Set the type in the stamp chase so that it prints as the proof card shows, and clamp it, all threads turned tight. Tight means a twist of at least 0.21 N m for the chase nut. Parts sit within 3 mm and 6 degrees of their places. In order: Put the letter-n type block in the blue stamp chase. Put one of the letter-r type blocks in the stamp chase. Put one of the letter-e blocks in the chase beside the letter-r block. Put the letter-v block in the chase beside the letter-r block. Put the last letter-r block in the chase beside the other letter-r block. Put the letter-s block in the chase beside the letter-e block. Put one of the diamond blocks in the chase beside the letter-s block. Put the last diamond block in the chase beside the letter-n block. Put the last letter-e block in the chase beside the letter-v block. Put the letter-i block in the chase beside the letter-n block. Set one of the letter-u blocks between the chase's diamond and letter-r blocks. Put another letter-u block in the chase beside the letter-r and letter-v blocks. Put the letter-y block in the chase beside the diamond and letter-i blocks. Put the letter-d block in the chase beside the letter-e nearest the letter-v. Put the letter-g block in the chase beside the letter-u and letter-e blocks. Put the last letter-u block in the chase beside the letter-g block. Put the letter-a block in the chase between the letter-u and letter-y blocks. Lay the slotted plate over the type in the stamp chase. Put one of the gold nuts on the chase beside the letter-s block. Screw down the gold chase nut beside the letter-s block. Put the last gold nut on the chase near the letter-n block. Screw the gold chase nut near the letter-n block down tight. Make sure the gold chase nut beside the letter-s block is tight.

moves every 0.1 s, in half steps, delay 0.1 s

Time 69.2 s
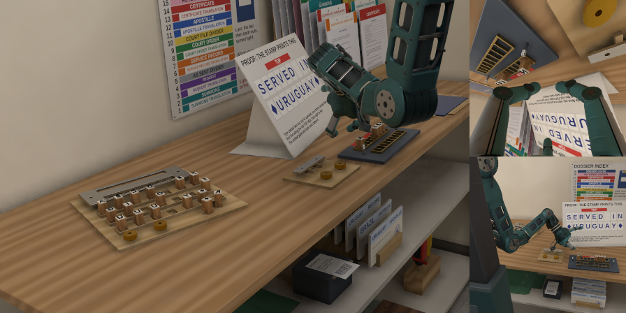C520 R554602593490578562401484503090t500477652i521512652m402557635e574564501

R400500416486432473500
R401500417478436474500
R400502416471440474500
R398500416469442475500
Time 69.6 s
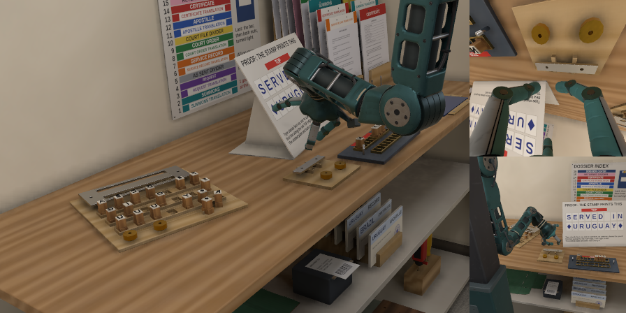C520 R535602578481587546407499464090t500477652i521512652m402557635e574564497

R398500416470446477500
R398500416471448479500
R398500416473452480500
R398502414476458481500
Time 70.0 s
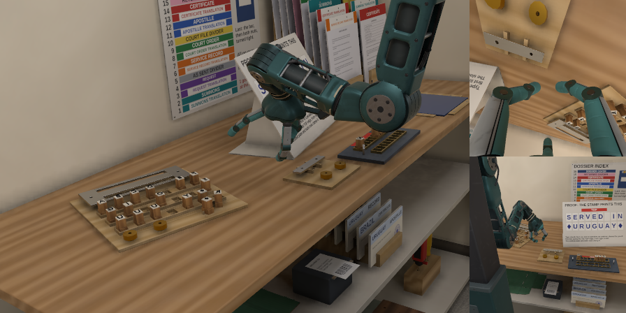C520 R514603560484597520427502431090t500477652i521512652m402557635e566563500

R398502414479462484500
R398500416482466487500
R407502422488472490500
R419506432491480493500
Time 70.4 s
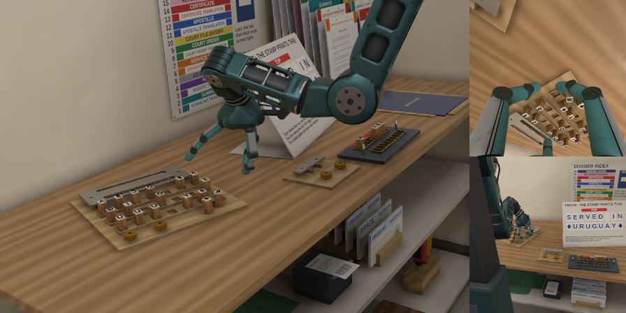C520 R493603542492600504448499415090t500477652i521512652m402557635e551559502

R439512446495486498500
R458516462497490499500
R478512481498494501500
hold
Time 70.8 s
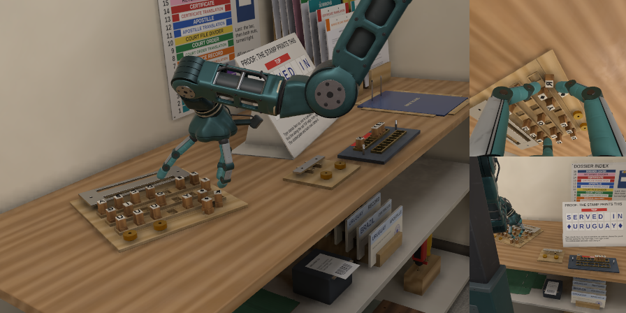C520 R481606532495600500457498410090t500477652i521512652m402557635e540554500

hold
hold
R500510500
R500520500
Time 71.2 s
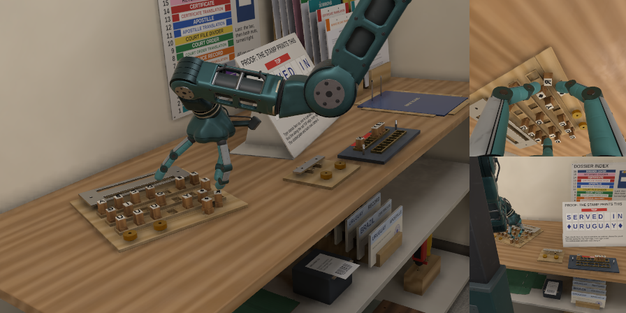C520 R481606532495600500457497410090t500477652i521512652m402557635e540554500

R500526500
R500528500
R500526500
R500520500
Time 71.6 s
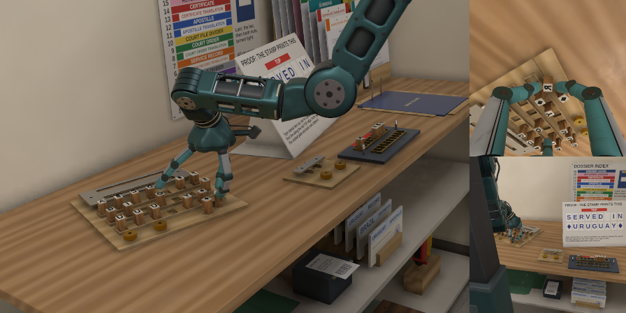C520 R481612532495600499457497410090t500477652i521512652m402557635e540554500

R500512500
hold
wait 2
Rt500505501i497498501
Rt500507499i493496497
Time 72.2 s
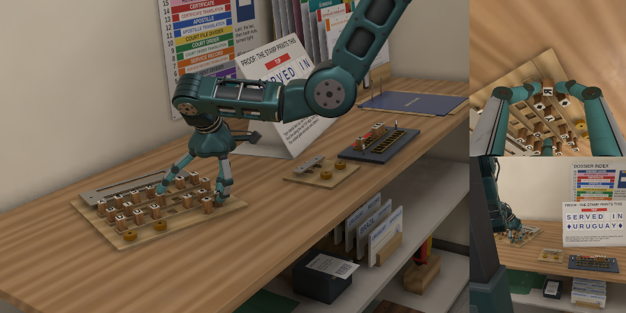C520 R480614532495600499457497410090t500477652i521512652m402557635e540554500

Rt500507499i493496497
Rt500509497i493496497
Rt500508498i493496497
hold
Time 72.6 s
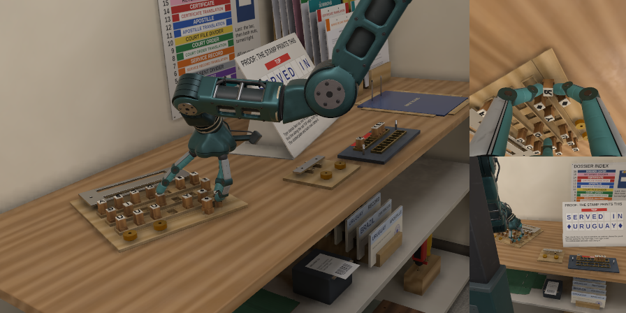C520 R481614532495600500457497410081t500485651i516509651m402557635e540554500

Rt500507498i493496496
Rt500508497
hold
hold
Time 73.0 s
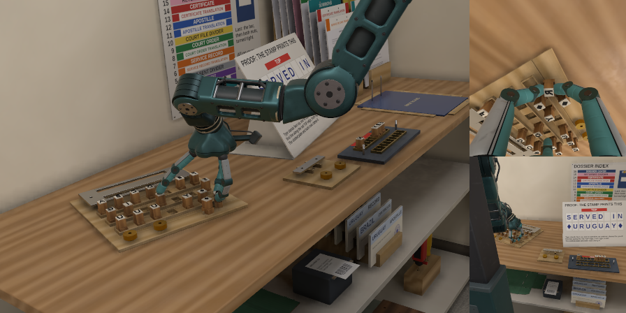C520 R481614532495600500457497410080t500487652i516509650m402557635e540554500

R500472500
R506444504500502500500
R534438528500506500500
R568454551500510500500
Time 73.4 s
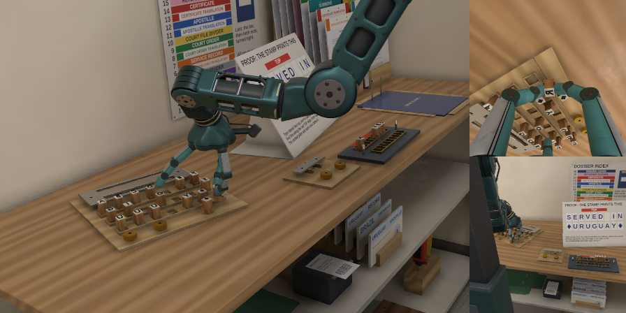C520 R481606533494600500456497410080t500487652i517510651m402557635e542555501

R592474570501518502500
R600488578502528506500
R602498584506542511500
R598500581509554514500
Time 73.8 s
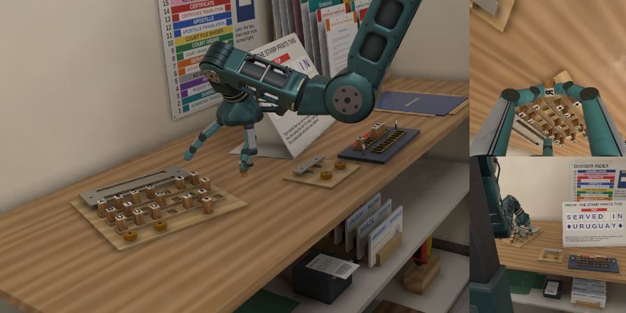C520 R498602545492600501445497416080t500487652i517510651m402557635e551559503

R593500578513564519500
R583500574515570522500
R572500567516572526500
R564500562517572528500
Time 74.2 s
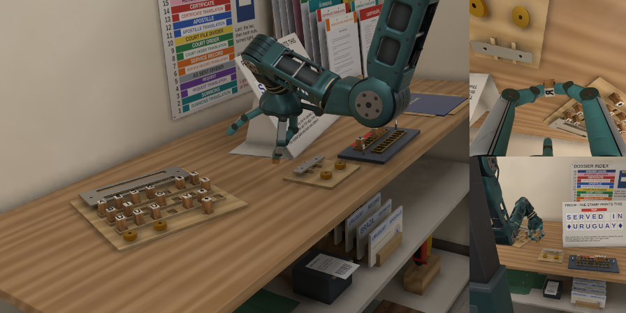C520 R517601561482597515416492447080t500487652i517510651m402557635e563562504

R555502556516572530500
R551502551514570533500
R546500549515568535500
R545500547514568537500
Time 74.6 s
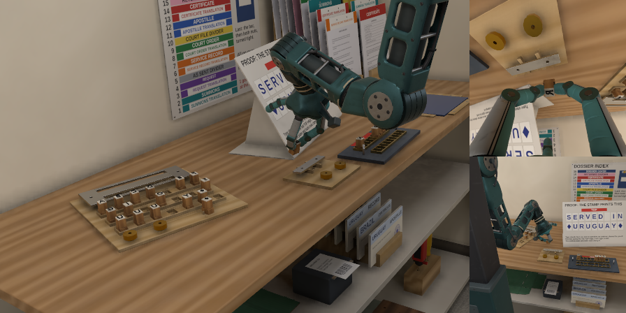C520 R530601574475589537403475493080t500487652i517510651m402557635e569563503

R545502547513568540500
R543500546512566543500
R541500542508564544500
R541500542507562547500
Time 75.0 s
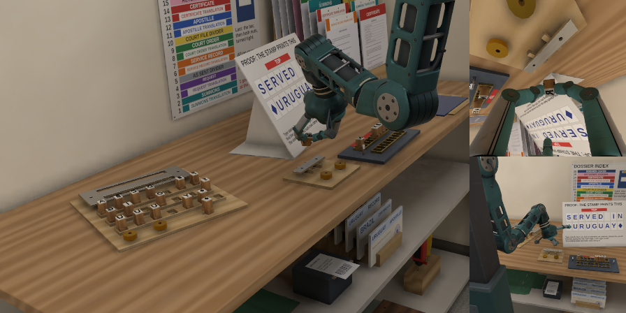C520 R539601584474577558421448534080t500487652i517510651m402557635e573564501

R541502542506562549500
R542502538502560551500
R541500536498560552500
R540500534495560551500
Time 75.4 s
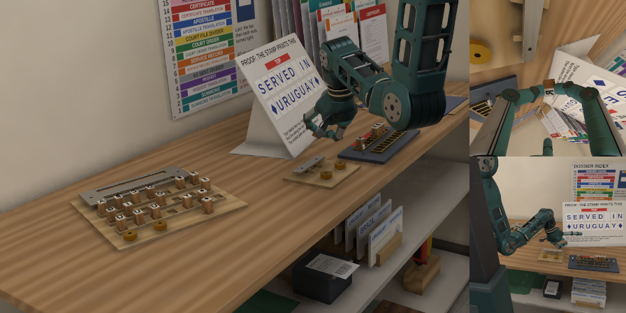C520 R549601594479565573472424559080t500487652i517510651m402557635e577564501

R540500532494558551500
R541500530490558553500
R540498528487558550500
R540498526484558549500
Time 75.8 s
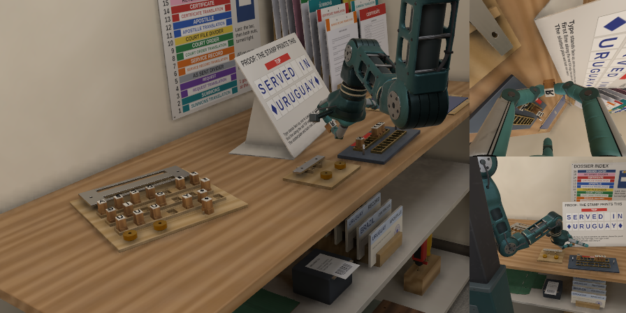C520 R558601600488563577528428563080t500487652i517510651m402557635e579564503

R539498524482558549500
R539498519480558548500
R539498518476560545500
R537498518475562541500
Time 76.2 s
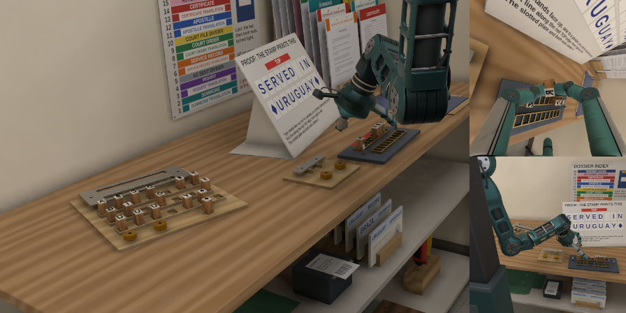C520 R566601604496569572570450552080t500487652i517510651m402557635e580563506

R536498516472562538500
R534498517473562536500
R533498515472566534500
R535498515471568532500
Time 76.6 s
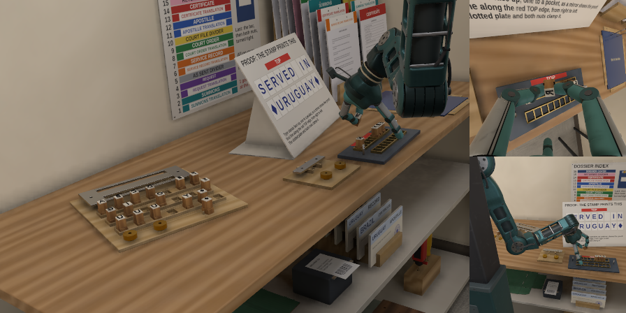C520 R574601607504581558596481520080t500487652i517510651m402557635e582562512

R535498515472568528500
R535500515472570523500
R534498517474572521500
R534498517475572518500
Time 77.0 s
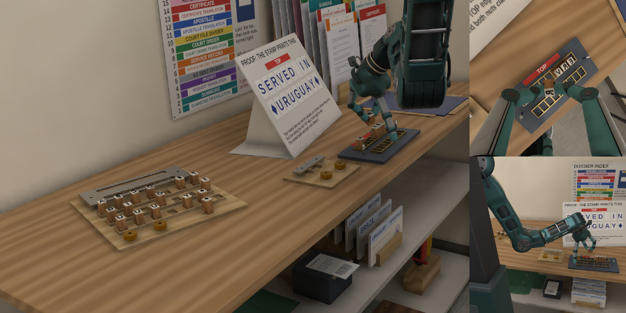C520 R582601610510594534594502466080t500487652i517510651m402557635e584559521

R537500520475572514500
R540502521476574511500
R539504524481568507500
R534506523487560505500
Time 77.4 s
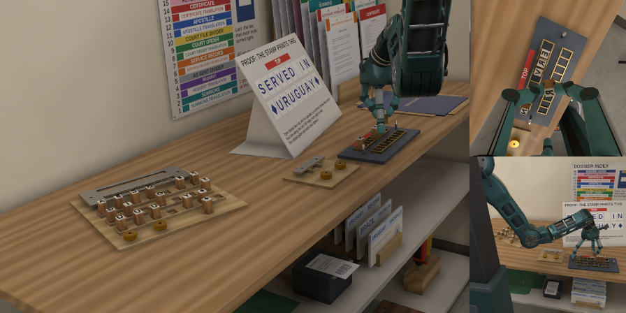C520 R590602613512599511563501423080t500487652i517510651m402557635e586555530

R529510521491548503500
R523512515496536500500
R512508508499518498500
R503504501500506500500
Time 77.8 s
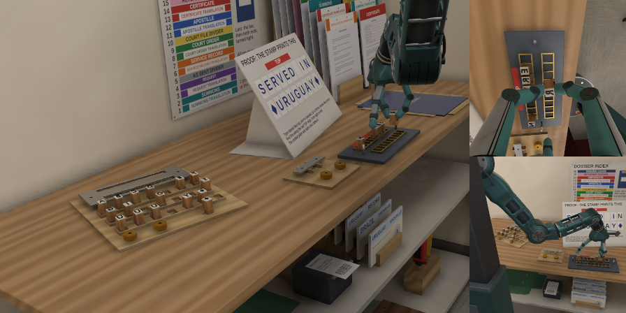C520 R596604617512599501536496407080t500487652i517510651m402557635e586552535

R500500500
hold
R500500500499500498500
R499508503499508498500
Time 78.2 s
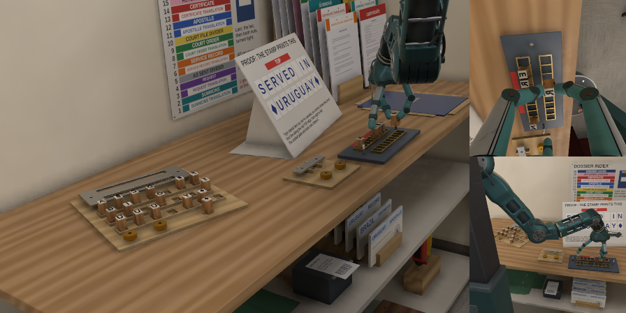C520 R596604617512599501535496406080t500487652i517510651m402557635e587552535

R499518503499516498500
R498524501
R500526500500504500500
R500522500
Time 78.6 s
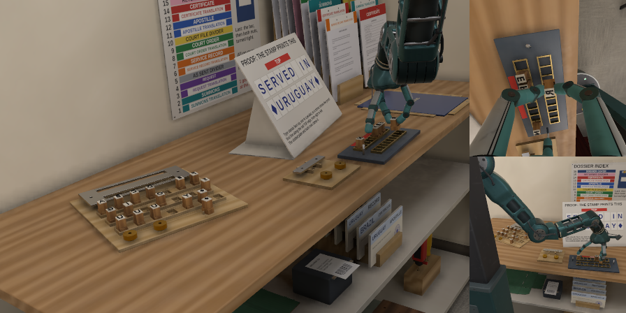C520 R596609617513599499528496404080t500487652i517510651m402557635e586552535

R500518500
R500512500
R500508500
R498504501
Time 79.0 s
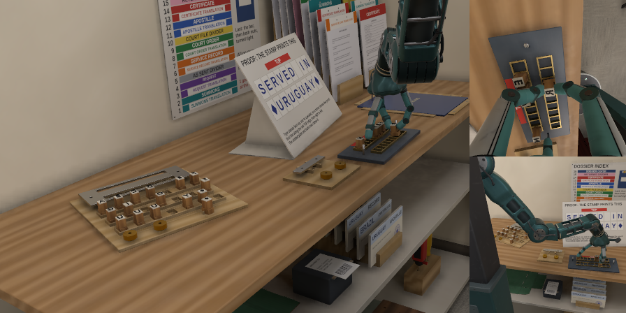C520 R596611617512599499528496404080t500487652i517510651m402557635e586552535

R497502499
R496500500
hold
R497502499499502503500
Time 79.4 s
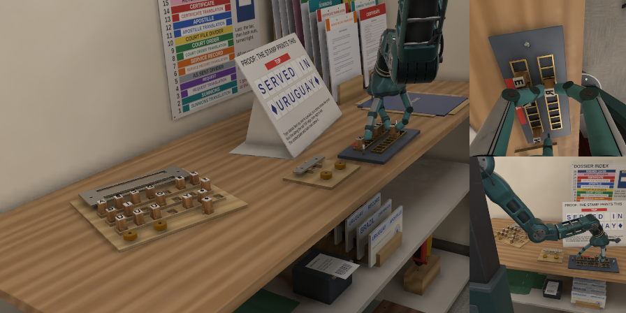C520 R596612617512599499528496404080t500487652i517510651m402557635e586552535

R502504499498502507500
R507506502497500516500
R511506502495500521500
R509504501495500521500
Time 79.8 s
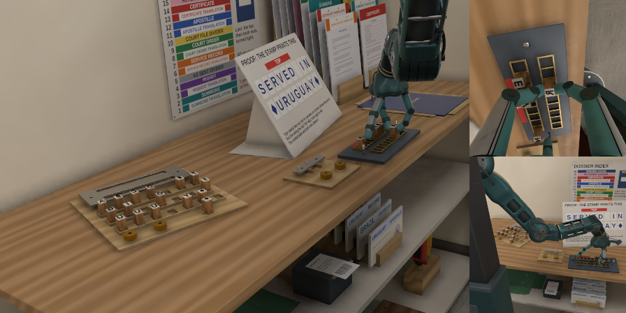C520 R596613618505600498528497404080t500487652i517510651m402557635e587551536

R507502502497500516500
R504502499499500509500
R500500500
hold
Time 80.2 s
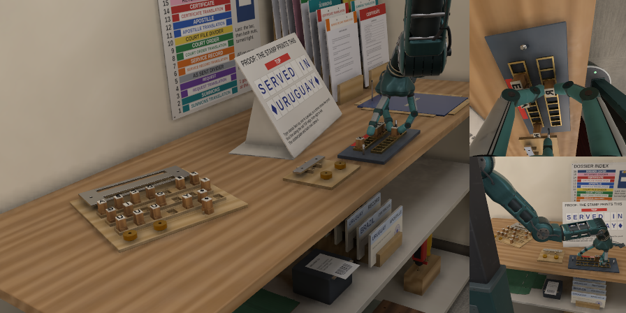C520 R597613618495600496528498404080t500487652i517510651m402557635e591549539

R500500500
Rt500496499i503502500
Ri503502499
Rt500496499
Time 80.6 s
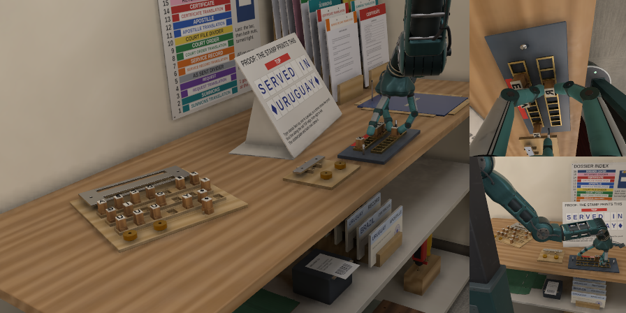C520 R597613618495600496528498404083t500485651i519511650m402557635e591549539

Rt500496499i503502500
Rt500493501i502501501
Rt500494502i500500501
Ri498499501
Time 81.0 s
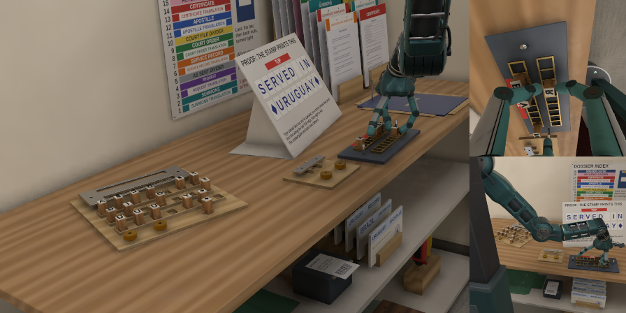C520 R597613618495600496528498404089t500479651i521512650m402557635e591549539

Ri499499501
hold
Ri501500501
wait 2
R500472500
R500446500
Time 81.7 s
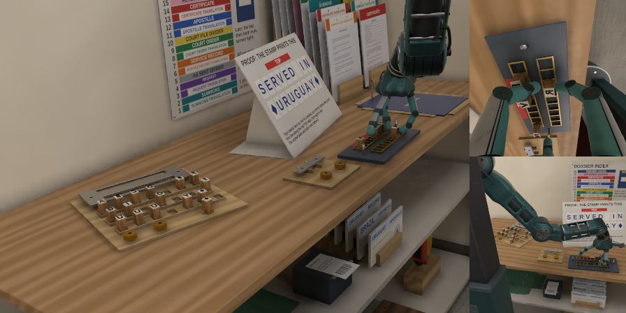C520 R597611618495600496528498404090t500477652i521512652m402557635e591549538

R500442500
R499458498
R499478498
R500492500
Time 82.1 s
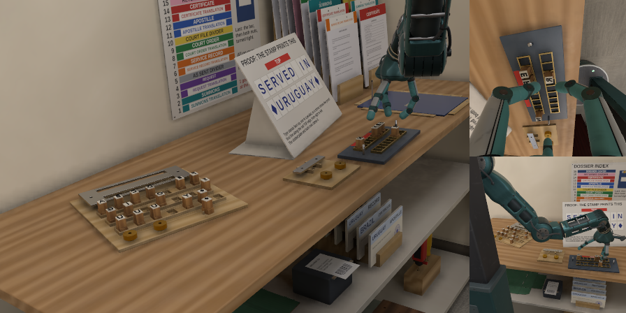C520 R597602617495600497528498404090t500477652i521512652m402557635e591549538

R500500500
hold
Rt500494500m505497505
Rt500490502m506496505
Rt500490502m506496505
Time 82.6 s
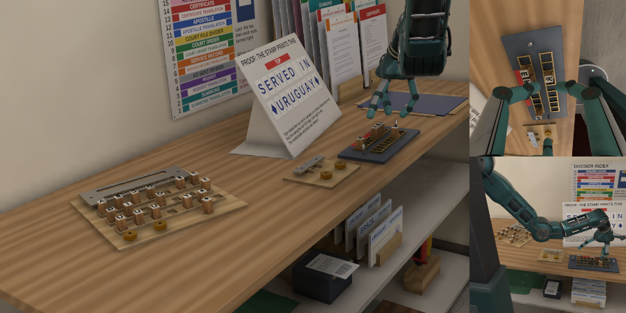C520 R597602617495600496528498404091t500475652i521512652m403556635e591549538

Rt500490502m507496505
Rt500490501m507496505
Rt500490501m507496505
Rt500489501m507496505
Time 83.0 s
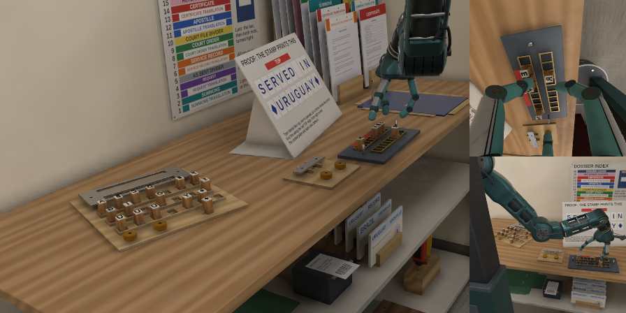C520 R597602618495600496528498404093t500460655i521512652m412551643e591549538

Rt500489500m507496504
Rt500489500m507496504
Rt500489500m507496504
Rt500489499m507496503
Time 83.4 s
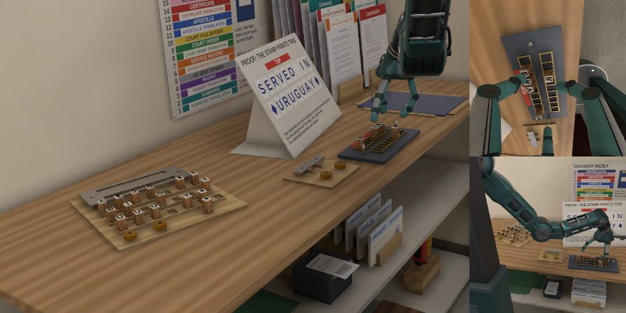C520 R597602617495600496528498404096t500448655i521512652m420546647e591549538

Rt500489499m507496503
Rt500489498m507496503
R497496499t500489498m507496503
R489474493500498500500t500489498m508496503
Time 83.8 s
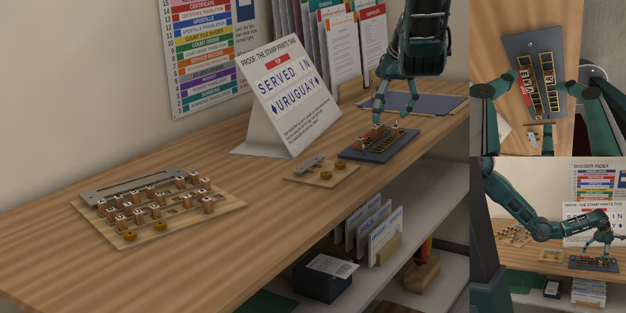C520 R597602617495600496528498404099t500433654i521512652m429541652e591549538

R473454485500494500500t500489497m508496502
R440452465500488500500t500490497m508496502
R408464447500482500500t500490497m508496502
R391482436501470502500t500490496m508496501
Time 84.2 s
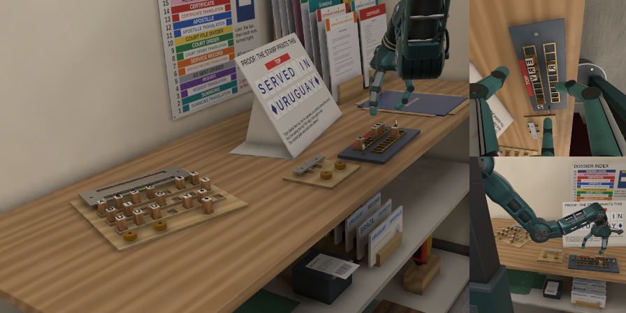C520 R591595614495600496532498405101t500421651i521512652m437537654e588551536

R386496434503460501500t500490496m508496502
R385504432503446503500t500490495m508496501
R388504435503436503500t500490495m508496501
R395504443505426502500t500492496m508496500
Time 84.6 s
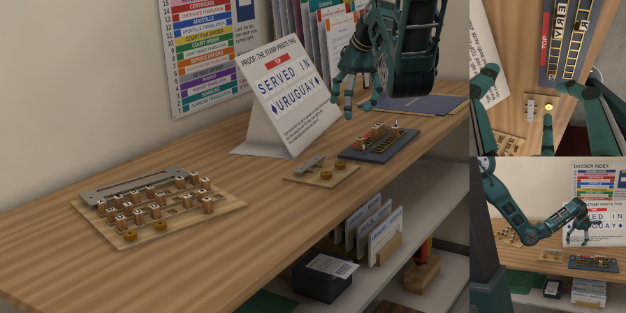C520 R567593601496600498557500418102t500408646i521512652m446531656e580557526

R404504448507422502500m508496500
R414504457510420503500t500496498m508496500
R420504464510420503500t500497499m508496500
R426504472510420503500t500497499m508496500
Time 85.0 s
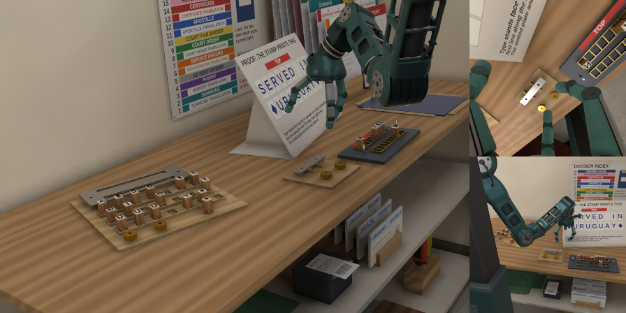C520 R547593591496600501591504460101t500400642i521512652m455526656e575559522

R428502478511422502500t500497499m508496499
R431502485513422501500t500497498m507496499
R430502490515422501500t500497498m507496499
R428502495518422502500t500497499m507496499
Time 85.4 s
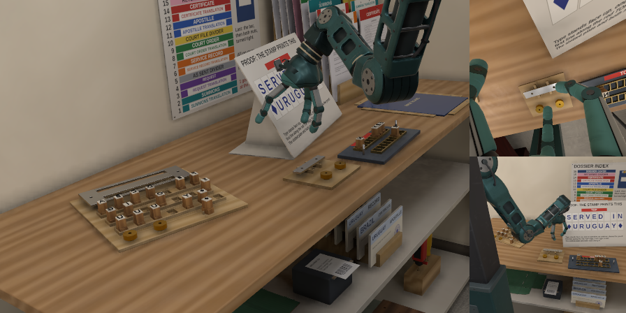C520 R532594586494600507599505516096t500396640i521512652m464521656e570557524

R427502499520424501500m507496499
R425500505523424500500t500497498m507496498
R420500509525424499500t500496497m507496498
R417502512527424498500t500496497m506496498
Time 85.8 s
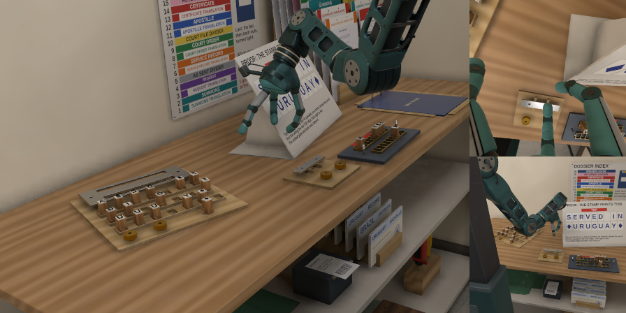C520 R516594587487598517575498566092t500393639i521512652m472516654e563553530

R414502515531426497500m505497499
R411500518533428496500
R406500518535428496500t500498499m502499500
R406502516535428496500
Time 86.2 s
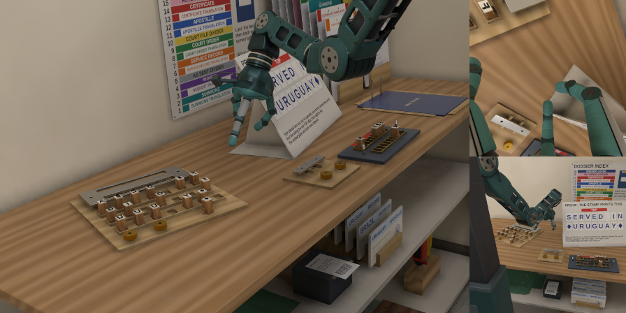C520 R496595591477593529524476594089t500390637i521512652m479512653e548543537

R404502512536430493500t500497498
R405500508539430490500t500497498
R409500502538432488500t500497498
R417500490536432482500t500497498
